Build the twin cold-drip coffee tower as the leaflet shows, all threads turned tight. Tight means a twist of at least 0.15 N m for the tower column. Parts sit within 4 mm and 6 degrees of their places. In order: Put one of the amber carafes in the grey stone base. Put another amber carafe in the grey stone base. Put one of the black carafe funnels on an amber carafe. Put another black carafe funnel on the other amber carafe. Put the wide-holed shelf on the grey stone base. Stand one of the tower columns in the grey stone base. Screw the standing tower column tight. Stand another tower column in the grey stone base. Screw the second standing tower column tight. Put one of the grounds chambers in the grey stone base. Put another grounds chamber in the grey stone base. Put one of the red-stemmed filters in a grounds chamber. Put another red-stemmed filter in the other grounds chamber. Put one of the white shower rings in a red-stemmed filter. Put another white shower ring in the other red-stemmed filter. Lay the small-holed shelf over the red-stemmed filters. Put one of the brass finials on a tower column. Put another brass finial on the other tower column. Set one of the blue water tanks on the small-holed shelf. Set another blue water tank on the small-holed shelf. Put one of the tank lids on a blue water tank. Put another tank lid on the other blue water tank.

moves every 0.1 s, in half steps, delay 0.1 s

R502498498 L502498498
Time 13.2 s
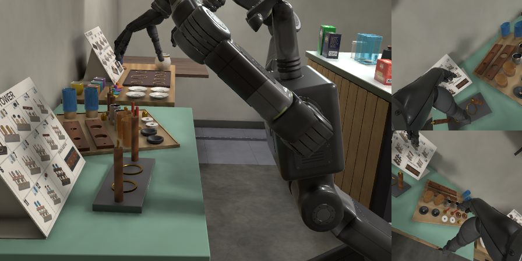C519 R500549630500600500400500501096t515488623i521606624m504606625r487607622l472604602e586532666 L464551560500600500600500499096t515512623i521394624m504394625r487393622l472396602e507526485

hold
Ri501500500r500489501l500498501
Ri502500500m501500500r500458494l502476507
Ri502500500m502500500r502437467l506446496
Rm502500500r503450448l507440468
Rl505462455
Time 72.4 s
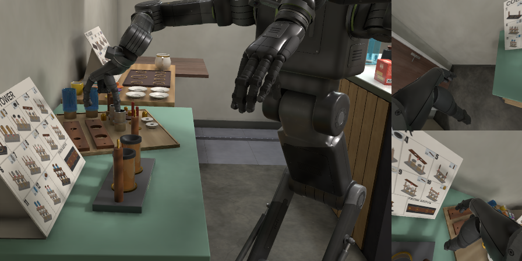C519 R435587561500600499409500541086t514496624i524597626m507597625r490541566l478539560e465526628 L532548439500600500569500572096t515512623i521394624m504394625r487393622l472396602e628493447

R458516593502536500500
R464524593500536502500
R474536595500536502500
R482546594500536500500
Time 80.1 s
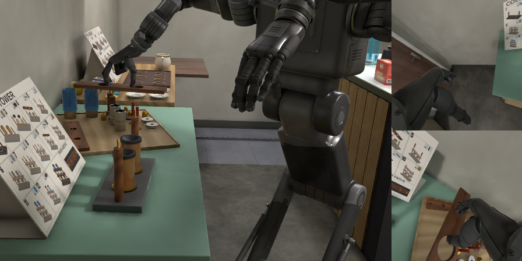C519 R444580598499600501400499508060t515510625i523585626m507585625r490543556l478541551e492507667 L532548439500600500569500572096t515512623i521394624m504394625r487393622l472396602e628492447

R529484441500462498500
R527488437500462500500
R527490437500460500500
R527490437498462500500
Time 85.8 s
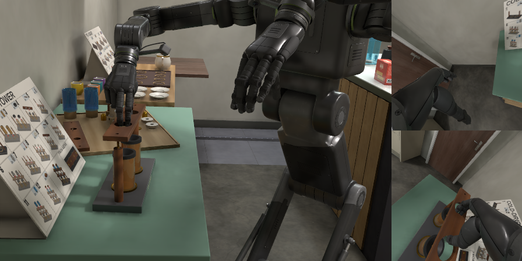C519 R460584521499600500498500400060t514510624i523584625m506584625r490543556l478541551e464531623 L532548439500600500569500572096t515512623i521394624m504394625r487393622l472396602e628492447

R502494502
hold
hold
hold
hold
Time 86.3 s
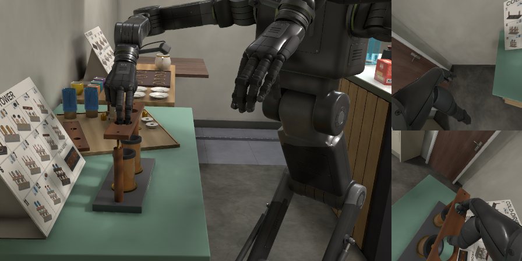C519 R460583521499600499498499400060t514510624i524584625m506584625r490543556l478541551e464530623 L532548439500600500569500572096t515512623i521394624m504394625r487393622l472396602e628492447

hold
R504504500
R504510500
R502510502
R502508502
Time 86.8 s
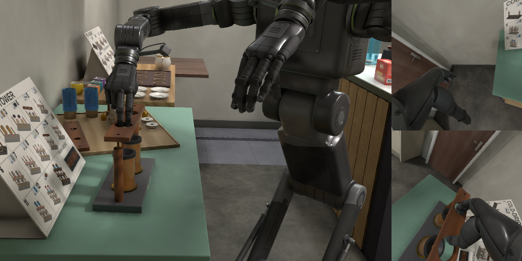C519 R461585521499600499498499400060t514510624i524584625m506584625r490543556l478541551e464531623 L532548439500600500569500572096t515512623i521394624m504394625r487393622l472396602e628492447

R502504500500498500500
R502500500t504541490
hold
hold
R500502502
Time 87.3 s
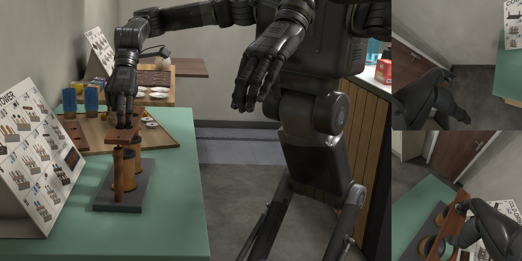C519 R461586521499600500499500400060t514510624i524584625m506584625r490543556l478541551e464531623 L532548439500600500569500572096t515512623i521394624m504394625r487393622l472396602e628492447

R502510502
R502514502
R502512500
R502510500
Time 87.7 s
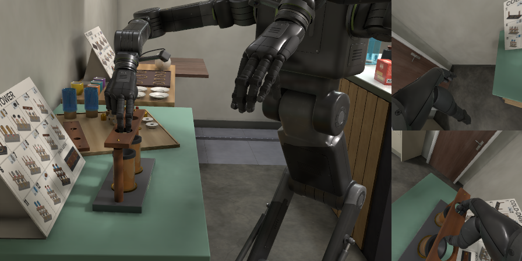C519 R460589521499600499499499400060t515510624i524584625m506584625r490543556l478541551e465532623 L532548439500600500569500572096t515512623i521394624m504394625r487393622l472396602e628492447

R502506500
R502502502
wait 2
Rt501522497i500489499m500489498
Rt500501500i500500501m500499500
Rt500499500i500501500m500501500
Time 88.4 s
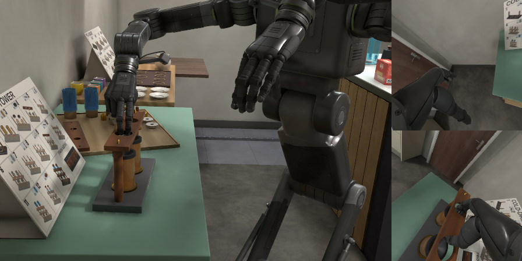C519 R460590521499600500499500400060t514509624i524584625m506584625r490543556l478541551e465533623 L532548439500600500569500573096t515512623i521394624m504394625r487393622l472396602e628492447

Rt500499500i500501500m500501500
Rt500499500i500502500m500502500
R502496500t500498500i500502500m500502500
R502482502t500491500i500508500m500508500r500500503l500499501
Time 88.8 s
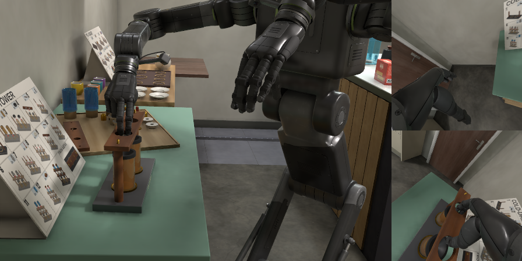C519 R461591521499600500499500400066t514507624i524587626m506587625r490543556l478541551e465533623 L532548439500600500569500572096t515512623i521394624m504394625r487393622l472396602e628492447

R500466504t501494500i500507500r500499504l501498505
R496456518t501497500i500503500m500504500l500499504
R493456538t500501500i500498500m500499500r501497504l500499503
R487460562m500497500r500498504l500500502
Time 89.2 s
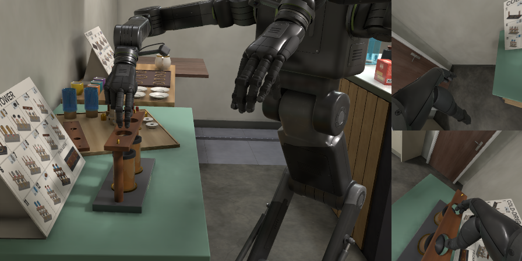C519 R460584524499600499499499400078t515501624i524593626m506594625r490542560l478540555e465531625 L532548439500600500569500572096t515512623i521394624m504394625r487393622l472396602e628492447

R482466580500502500500t500501500
R480468592t500501500r500500502l501500502
R478468598r500500502
R478472600502502500500l501500502
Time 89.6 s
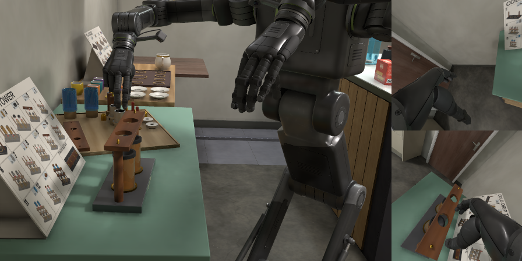C519 R455577541499600499498499400075t515502624i524592626m506591625r490540564l478539557e469524640 L532548439500600500569500572096t515512623i521394624m504394625r487393622l472396602e628492447

R476478602502504500500r500501502
R476484602500506500500
R476490604500508500500l500500501
R478498602500510498500e555466557
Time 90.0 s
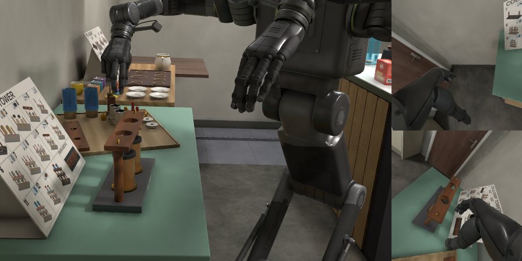C519 R450573564498600499494499400075t515502624i524592626m506591625r490540566l479540559e480515656 L532548439500600500569500572096t515512623i521394624m504394625r487393622l472396602e628492447

R476502604500510498500
R476504602500510500500
R476508602502512500500
R476508602502512500500
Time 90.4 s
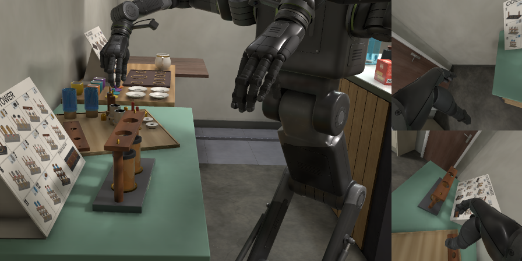C519 R444574586499600499486499401075t515502624i524592626m506591625r490540566l479539560e492507667 L532548439500600500569500572096t515512623i521394624m504394625r487393622l472396602e628492447

R476508600502512500500
R476508602502512500500
R476508600500512500500
R476510600500514500500
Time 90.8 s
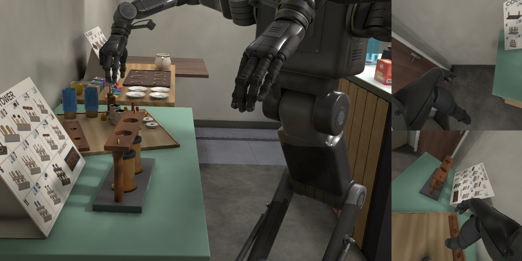C519 R439576609499600500477499403074t515502624i524592626m506591625r490541566l479539560e502504673 L532548439500600500569500572096t515512623i521394624m504394625r487393622l472396602e628492447

R476512602502516500500
R476514600502518500500
R476518600500522498500
R476522598500524500500
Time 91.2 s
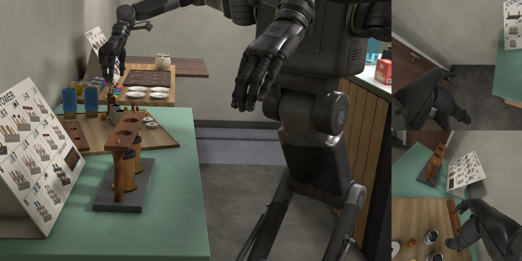C519 R433579631499600500465499406074t515502624i524592626m506591625r490541566l479539560e507504676 L532548439500600500569500572096t515512623i521394624m504394625r487393622l472396602e628492447

R476524598502526500500
R478528596502530500500
R478528592502530500500
R480526582502528500500
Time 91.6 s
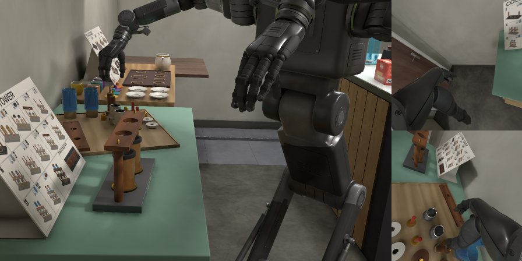C519 R428585653500600500446499416074t515502624i524592626m506591625r490541566l479539560e509507677 L532548440500600500569500572096t515512623i521394624m504394625r487393622l472396602e628492447

R483526566500522500500e496532500
R489528544500516500500e496534500
R494528524502510500500e496530500
R498522510e496522500
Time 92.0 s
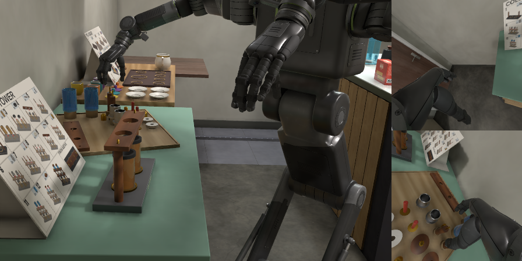C519 R424592666500600499434499425074t515502624i524592626m506591625r490541566l479539560e508513677 L532547440500600500569500572096t515512623i521394624m504394625r487393622l472396602e628492447

R500514500e498516500
hold
hold
R500498498
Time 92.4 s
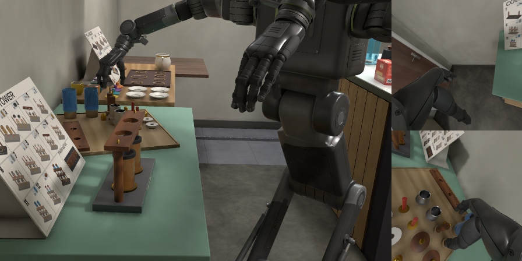C519 R424595667500600500434500425074t515502624i524592626m506591625r490541566l479539560e508516677 L532548439500600500569500572096t515512623i521394624m504394625r487393622l472396602e628493447

hold
R500500498t500503500i500499500m500497500
R500514496t500509500i500493500m500492500
R500530496t500512500i500490500m500488500
R498544496t500512500i500490500m500488500
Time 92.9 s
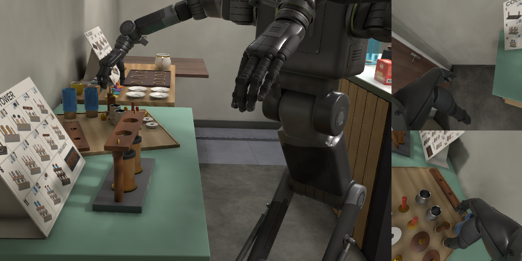C519 R424596667500600500434500425068t515505624i524589626m506588625r490541566l479539560e507517677 L532548439500600500569500573096t515512623i521394624m504394625r487393622l472396602e628493447

R500552498t500511500i500490500m500490500e490542492
R500550498t500503500i500496500m500495500e496550492
R500540498t500502500i500494500m500497500e498542492
R502526498t500501500e498528494
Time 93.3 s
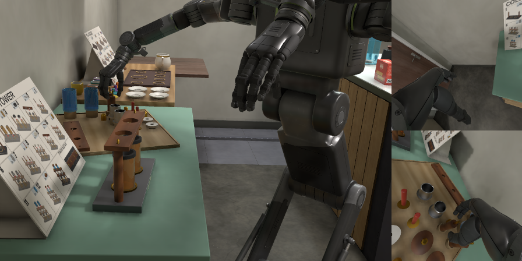C519 R424607667500600500434500425043t515518624i524577626m506575625r490541566l479539560e505525675 L532547439500600500569500572096t515512623i521394624m504394625r487393622l472396602e628492447

R502514498t501514497i499491498m500493498r500500498l500500498e500518496
R502506498t500501500i500498500m500499500r500500499l500499500
Rt500499500i500501500
Rm500503501r500500501
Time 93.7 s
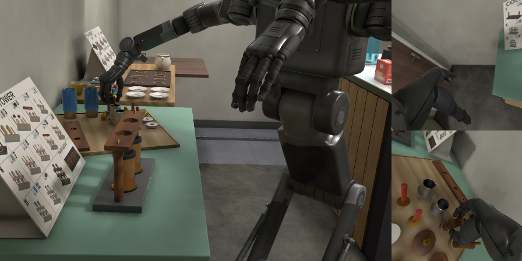C519 R424612667500600500434500425030t516526623i523570625m506570624r490540565l478539559e505529674 L532548439500600500569500572096t515512623i521394624m504394625r487393622l472396602e628492447

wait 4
R500496496
hold
hold
hold
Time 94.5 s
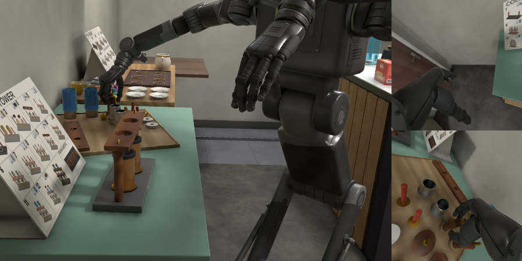C519 R424612666500600500434500425037t515521624i524573625m506573625r490540566l478539560e505529674 L532548439500600500569500572096t515512623i521394624m504394625r487393622l472396602e628492447

Rt500504500i500495500m500495500
hold
Rt500504500i500495500m500495500
Rt500503500i500495500m500495500
Rt500503500i500495500m500495500
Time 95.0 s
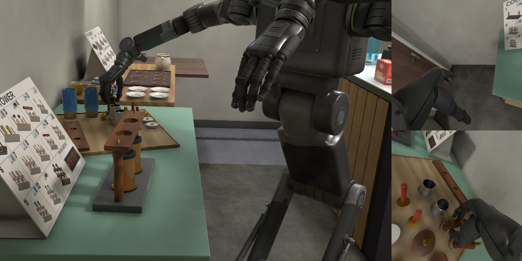C519 R424612666500600500434500425028t515525624i524568625m506567625r490540566l478539560e505529674 L532548439500600500569500572096t515512623i521394624m504394625r487393622l472396602e628492447

Rt500503500i500495500m500495500
Rt500503500i500495500m500495500
Rt500503500i500495500m500495500
Rt500503500i500494500m500495500
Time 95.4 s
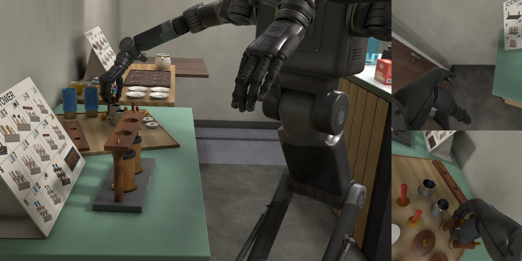C519 R424612666500600500434500425018t515528624i524561626m506561625r490540566l478539560e505529674 L532548439500600500569500572096t515512623i521394624m504394625r487393622l472396602e628492447

Rt499500500i500499500m500499500
Rt500508498i499496498m500497498r500500499l501501499
Rt501517495i499493497m500494496r500500497l501501497
Rt502522493i498490496m500491495
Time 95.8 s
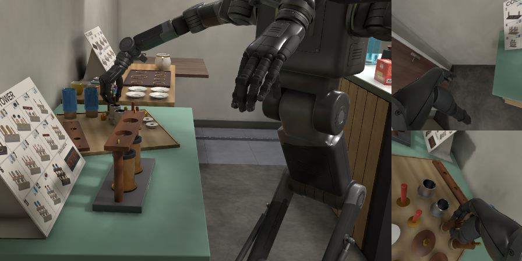C519 R424612666500600500434500425016t515529624i524559625m506559625r490540565l479539559e505529674 L532548439500600500569500573096t515512623i521394624m504394625r487393622l472396602e628492447

Rr500500497l501500497
R500488498i498489496m500490496r500500497
R502470496l500500498
R502444498r500500497l500500498
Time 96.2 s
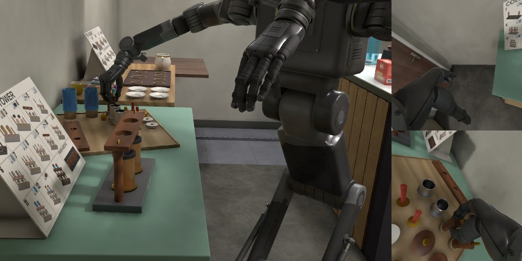C519 R423610666500600500434500425014t515530624i524559625m507559625r490540562l479539555e505529675 L532548440500600500569500572096t515512623i521394624m504394625r487393622l472396602e628492447

R502414498
R502398494t503520493r500501497l500501498
R504400486
R507414470
